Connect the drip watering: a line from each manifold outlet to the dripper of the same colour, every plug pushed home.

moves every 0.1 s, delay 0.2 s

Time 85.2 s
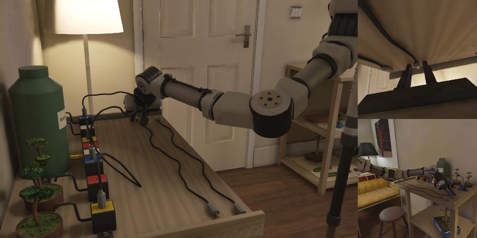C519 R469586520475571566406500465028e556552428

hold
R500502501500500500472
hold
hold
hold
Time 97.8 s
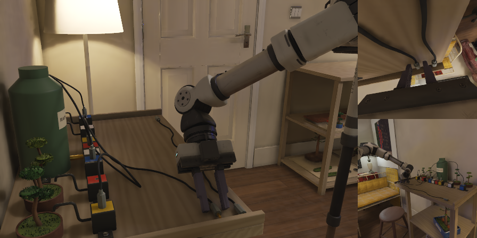C519 R521586383516570431597500523029e583496394

R500502499
hold
hold
R498491502501499501500
R497480504502498503500
R495471505505495507500e511481499
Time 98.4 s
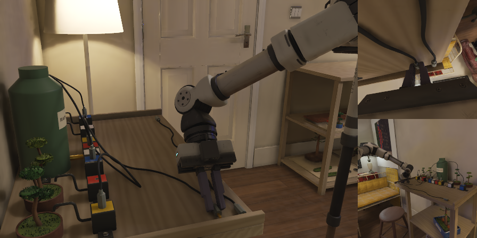C519 R521586383516570431597500523012e583496394

R493469504508491511500
R490468503509490513500
R490469502509490513500
R489470502509490513500
R487471501509489513500
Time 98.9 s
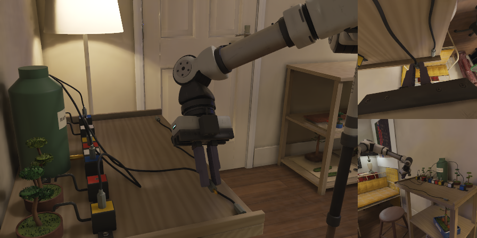C519 R518572385512579440593511534012e589489393

R484473502509489513500e509494499
R481475503510490513500e505496500
R478478505509490513500
R476482507509490513500
R474487508509490513500
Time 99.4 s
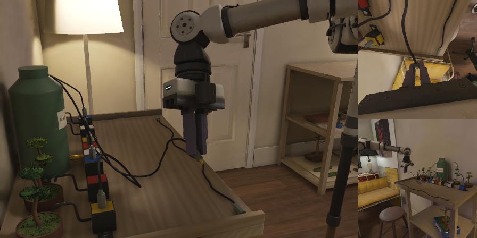C519 R510557386502590456581524554012e595486392

R473490508509490513500
R473492509509490513500e494507500
R473493509509489513500e494507500
R473495509509489513500e495511499
R473497509509490513500e495512499
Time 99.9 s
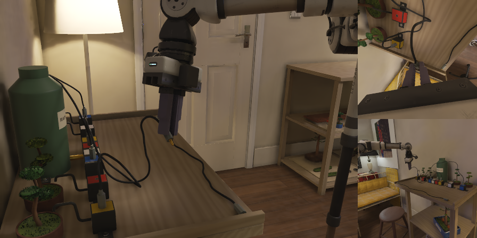C519 R497550390488595471562530572012e593489392

R473499510509490513500e496513499
R473498509509490514500e496512499
R474500509509490513500e497514499
R474501508509490513500e497515499
R474503508509490513500e497517499
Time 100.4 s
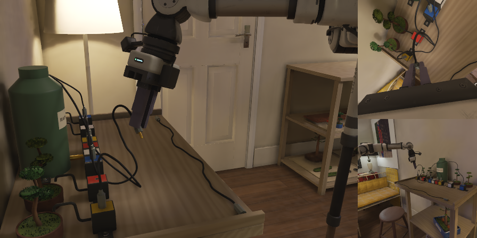C519 R483549395470594483540529587012e590495392

R474504508509490514500e498517499
R475508506509490514500e499518499
R477512503510489513500
R482518500509489513500
R487523498509490513500
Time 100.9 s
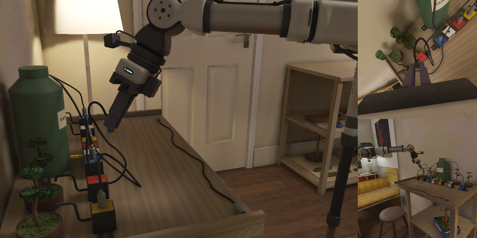C519 R469551399451586491516520597012e588503391

R492526497509490513500
R495527497509490513500
R498525498506492510500e511527499
R499521499504495506500e508518500
R500513500502498503500
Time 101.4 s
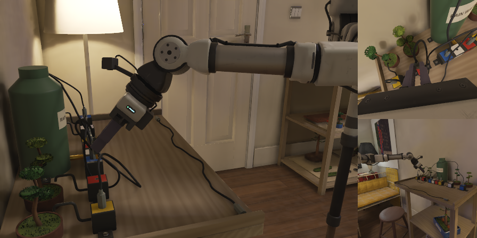C519 R463562398433574493494504600012e592519390

R500506499
R500502500
hold
hold
hold
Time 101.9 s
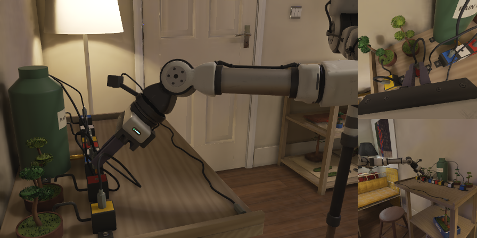C519 R462569398429570493490500599012e594525390

R500504500
R500509500
R500510500
R500508500
R500510500
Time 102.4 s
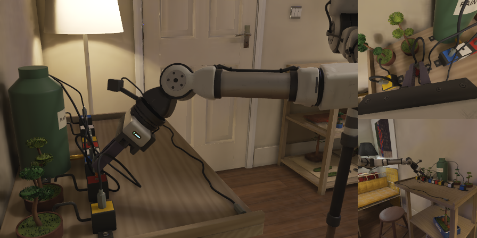C519 R462571398430571493490500599012e594526391

R500513500
R500517500
R500521500e498506502
R500525500
R499529500
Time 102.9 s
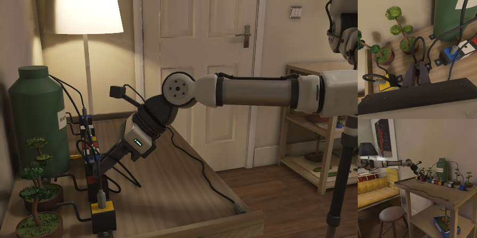C519 R462574398428569492490500599012e594529391

R499527500
R500524500
R500515500
R500504501
R500501501
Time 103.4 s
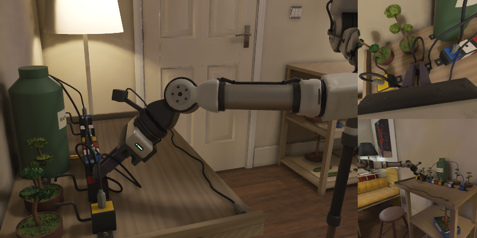C519 R462575398426567493490500600012e595530391

R500499501
R500498500
hold
hold
R501498500500500500512
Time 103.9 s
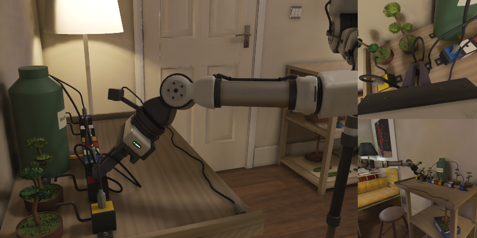C519 R462575398429570493490500599012e594529391

hold
hold
hold
R504497501
R512488502500500499500e510490495
R518480502498503496500e511480493
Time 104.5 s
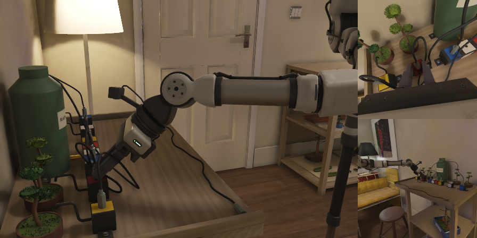C519 R462574398429570493490500599024e594528391

R520476502494507491500e508469493
R519476502492509487500
R518476502491510486500
R516475501491511485500
R515475501491511485500
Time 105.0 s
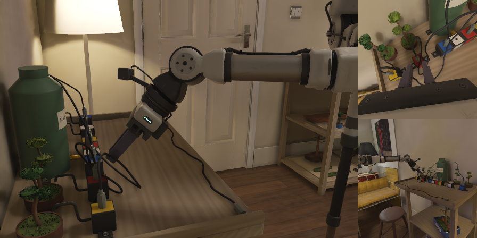C519 R471565399437577493498508600024e597517388

R515475500491511485500
R517477499491510486500e493467505
R521481499491510486500
R526489498491510485500
R528497496491510485504
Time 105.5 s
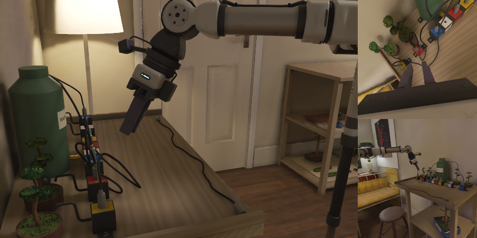C519 R479552399457590489521522595024e594500390

R528506495491510485500
R527512494491511486500
R526515494491511486500e500490502
R525516495491510485500
R525516495491510485500
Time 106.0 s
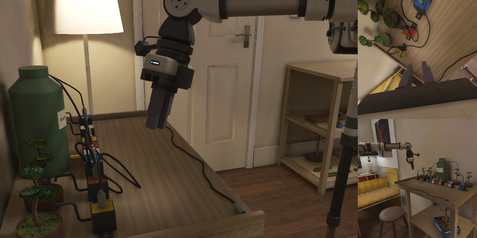C519 R493551397478595480545528584028e595492391

R525516495491510485500
R525516494491510486500
R525516495491510486500e496493503
R525516495491510485500
R525515495491510485500
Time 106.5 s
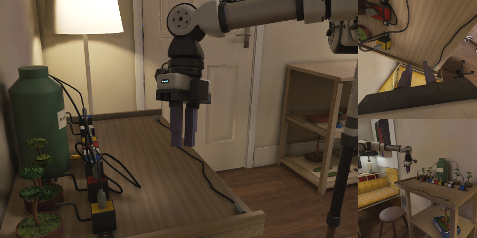C519 R507559394498594466567526569028e594488392

R524516495491511486500
R524517494491511486500
R523518494491510485500
R522519494491510485500e489500504
R521520494491510486500e488501504
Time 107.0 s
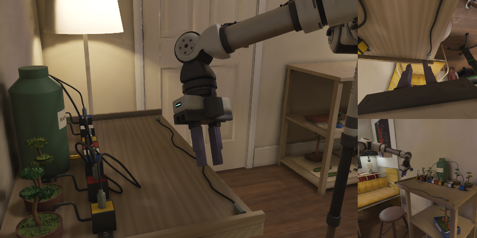C519 R520568391513585449585517550028e592486393

R518519494492509488500
R514517495494507491500
R509512496496504494500
R505507498
R502503499500500499500
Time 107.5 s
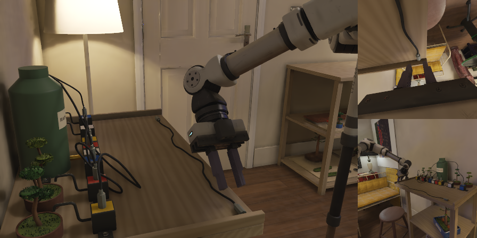C519 R529578388522572434594502534028e587488394

hold
hold
hold
R502505494500501500500
R504510488
R504514487500501500500
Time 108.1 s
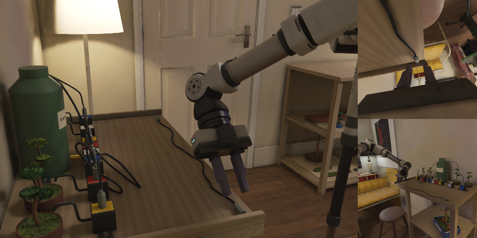C519 R531580387523571433595500533028e587489394

R502514491
R501511496
R501507498
hold
hold
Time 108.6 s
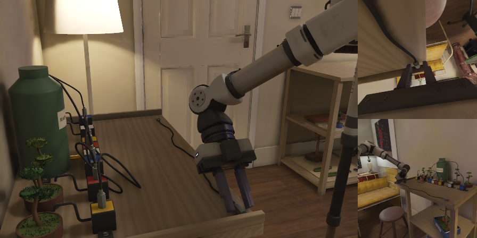C519 R532586382522571433595500531028e588492393

R500502499500500500472
hold
hold
hold
hold
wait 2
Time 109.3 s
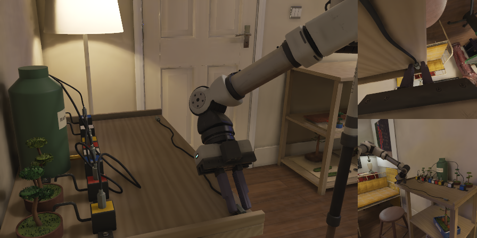C519 R532586382522570432595500531013e588493393

hold
R499489502501499501500
R497475505502498503500e507482502
R493461507504494508500e513474502
R491455507506490512500
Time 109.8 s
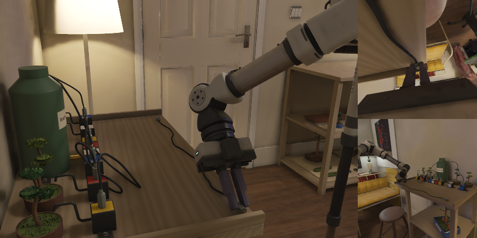C519 R532583383522571433595501532012e589492393

R489452506507489514500
R488453505507489514500e525493495
R485453506507489514500e520499495
R483455507508488514500e513495499
R477460512507488514500
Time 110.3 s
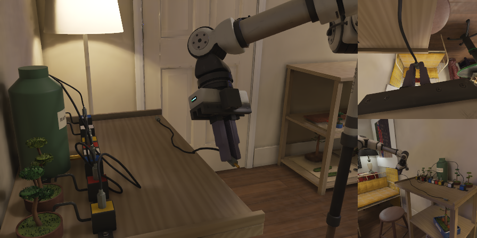C519 R526559386515582445586517549012e598482392

R471466517507489515500
R466476521507489515500
R463485523507489514500e482503503
R462492525507489514500e479505504
R462496526507489515500e480507504
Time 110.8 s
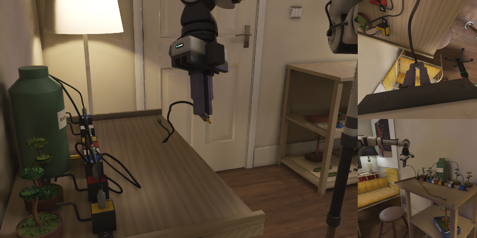C519 R512541394502591459567529568012e599480393

R462498526507489515500e480509504
R462498526507489515500e481509504
R463498526508489515500e480510505
R463497526508489514500e481511505
R463497526507489514500e481509506
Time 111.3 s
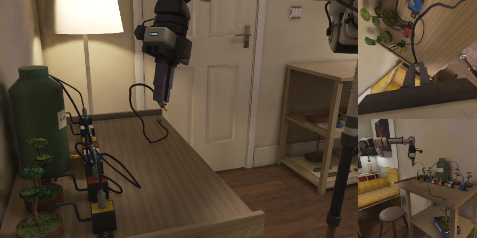C519 R494540407487594469546534582012e588484395

R463498526507489515500e481508507
R464498526507489515500e482509507
R464499526507489515500e481510508
R463501525507489515500e480510509
R464504524507489515500e481512509
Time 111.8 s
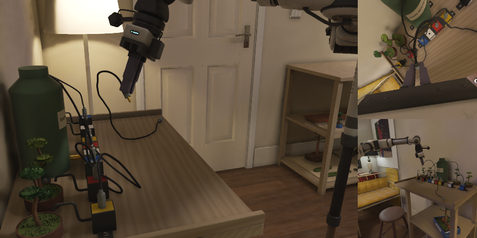C519 R473538422466591478516529594012e577489399

R465511520507489515500e482516508
R468520516507489515500e485521506
R474531509507489514500e492528501
R482540501507489514500e498533497
R490544498507489515500e507536492
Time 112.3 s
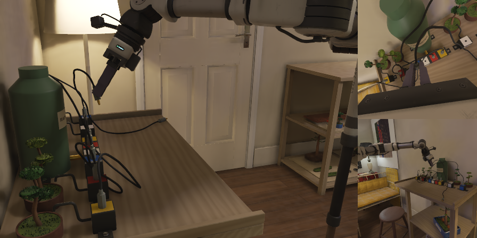C519 R455544433447583480490517598012e568496403

R496545497507490514500
R499538499505492511500
R500529499503495507500
R500517500502498503500e503512499
R501508500e500502500
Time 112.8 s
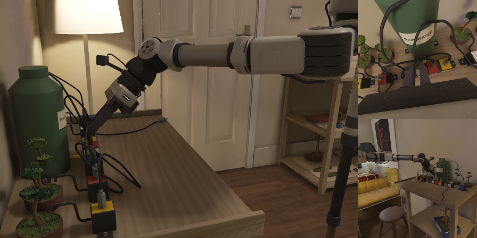C519 R451566432434572478471502596012e569514401

hold
hold
hold
R499504499
R499509499
R499510500
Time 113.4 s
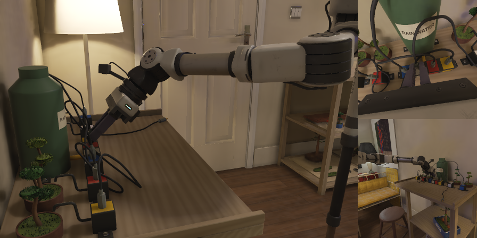C519 R451569432433571479470500595012e570517401

R500509500
R500510500
R500513499
R500517499
R500520499500499499500
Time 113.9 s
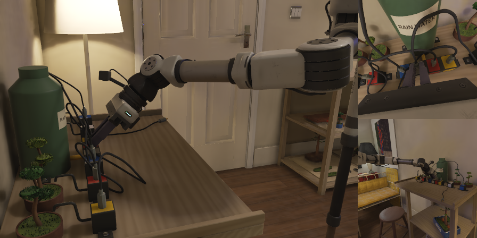C519 R451573432432570479470500595012e570520401

R500525499e498509503
R500529499e498508503
R500526499
R500524499
R500515499
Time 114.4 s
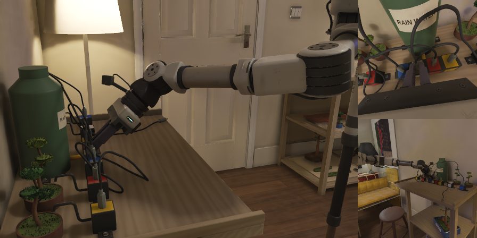C519 R451575432430567478469500595012e570523401

R500505499
R500501499
R500499499
hold
hold
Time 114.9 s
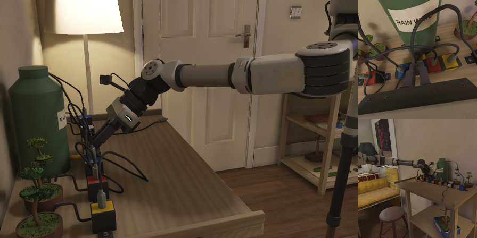C519 R451575432432570478469500595012e570522401

R501499500500500500513
hold
hold
hold
R500499500
hold
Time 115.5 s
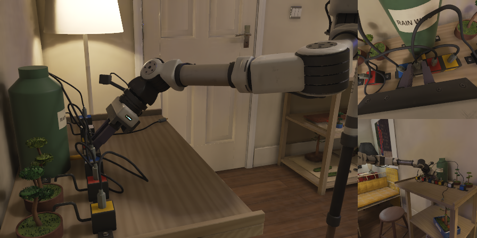C519 R451575432432570478469500595025e570522401

R504495501500500499500
R513486505e505488495
R520476508503499496500e507480493
R523469510506497490500
R521465512509496485500
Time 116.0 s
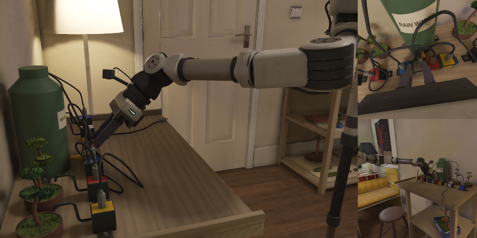C519 R453572433433571478469500595025e571520400

R518463513510495484500
R516465517511495484500
R516469525511496483500e484477512
R515479532510496483500e481482515
R514491538510496484500e479491517
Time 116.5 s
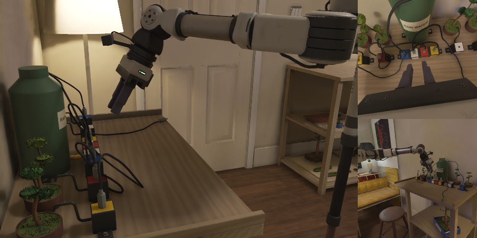C519 R465553440455589488461493592025e570507401

R512504540510495484504
R511511540510495484500
R510515540510496484500
R510516540510496484500e479510521
R510516540510495484500
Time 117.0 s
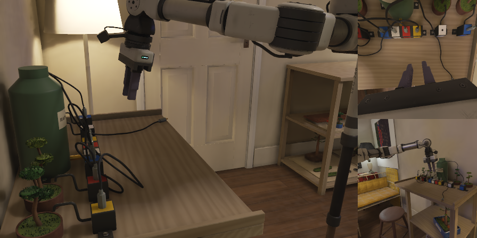C519 R472552460484599502451490587025e558504410

R510516540510495484500
R509517540510496484500
R509517539510496484500
R510516539511495484500e486517522
R510516540511495485500e487517522
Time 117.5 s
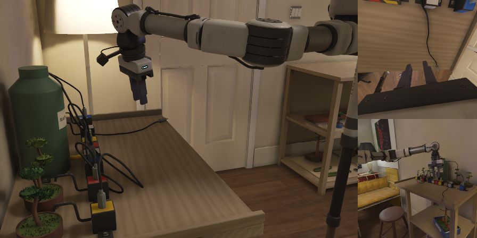C519 R477559479509598518442491581029e548512422

R510517539510496485500e487518524
R510519538510496484500
R510520537510495484500
R511523535510495484500
R511523530509496486500
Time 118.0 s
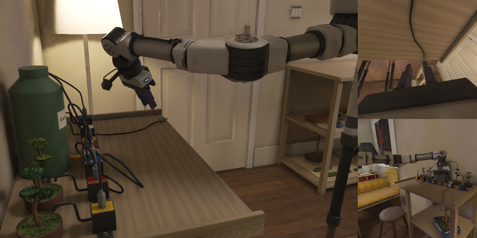C519 R483569502537585539433495574029e541522434

R509520522507497490500
R506514514504498494500
R503508506
R501503502
hold
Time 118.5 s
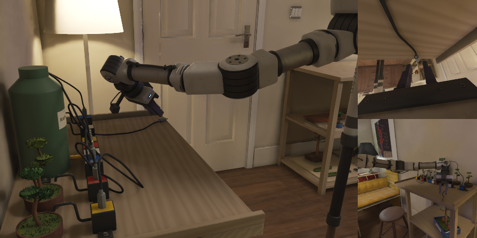C519 R487579514549571550428500570029e539533443

R500500500
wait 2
R505505505
R509510510
R509514510e503506498
R506514506
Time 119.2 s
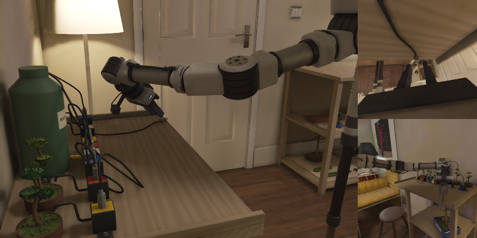C519 R488580515549571550428500570029e539535443

R503511503
R501507502
R501503501
hold
hold
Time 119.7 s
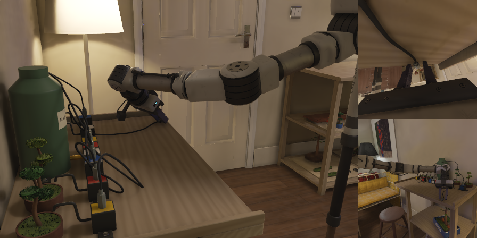C519 R491586518549571550428500570029e540537443

R500501500500500500472
hold
hold
hold
hold
hold
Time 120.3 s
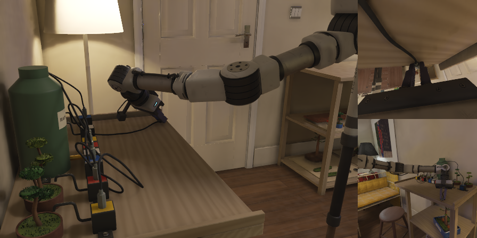C519 R491586518549571550428500570013e541538443

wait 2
R498489498499501501500
R495476496498501503500
R492464494494501508500
R491459493491502512500e496466489
R491457493489503514500e496460490
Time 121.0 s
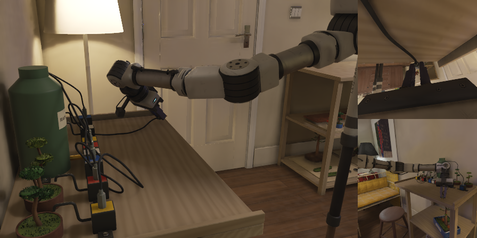C519 R490583517549572549429500570012e540535443

R490458492488503515500
R486460489488502515500
R482463486489502514500
R478470483489503514500
R474478479488503515500
